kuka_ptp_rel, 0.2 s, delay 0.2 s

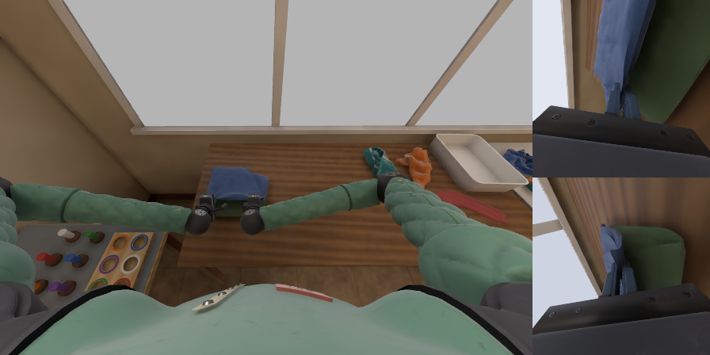R joints 54 25 -105 121 -8 -97 13, 562 52 84, 82 1 -58, -58 0 -82, 7. L joints 63 58 -118 132 -16 -75 19, 561 242 84, 82 0 -58, -58 0 -82, 7. Torso joints 842. Base. Head 0 52. Camera 137 4 793, 61 0 -79, 0 -100 0

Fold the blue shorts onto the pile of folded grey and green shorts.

R: PTP_REL {A1 -1.24, A2 -0.42, A3 -1.57, A4 -0.22, A5 -3.15, A6 -1.11, A7 0.85}
R: GRIP(4.1)
L: PTP_REL {A1 -1.49, A2 -0.57, A3 -1.49, A4 -0.36, A5 -3.87, A6 -1.69, A7 1.78}
L: GRIP(4.4)
SET_torso({t1 -0.9})
